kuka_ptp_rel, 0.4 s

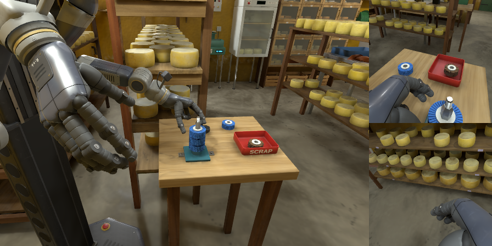R joints 1 2 -12 139 -16 -100 84, 409 -174 333, 50 47 -73, 46 -85 -24, 96, tips 15 -12 123, 21 106 124, 4 106 125, -13 107 122, -28 104 102. L joints 30 -32 -18 109 -25 -29 73, 394 230 115, 55 -30 -78, -47 -88 1, 79, tips 15 0 124, 24 -94 126, 6 -94 125, -10 -41 60, -22 -41 54. Torso joints 793. Base. Camera 573 -403 485, -28 83 -48, 95 33 2

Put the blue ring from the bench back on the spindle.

R: PTP_REL {A1 0.00, A2 0.10, A3 0.01, A4 -0.11, A5 0.02, A6 -0.01, A7 0.01}
L: PTP_REL {A1 -14.28, A2 2.61, A3 21.37, A4 0.34, A5 20.82, A6 -0.84, A7 -12.05}
L: GRIP(76.3)
L: SET_thumb({thumb_x 0.4, thumb_y -1.6, thumb_z 0.1})
L: SET_ring({ring_x 0.1, ring_y 0.7, ring_z 2.8})
L: SET_little({little_x 0.4, little_y 0.2, little_z 3.0})
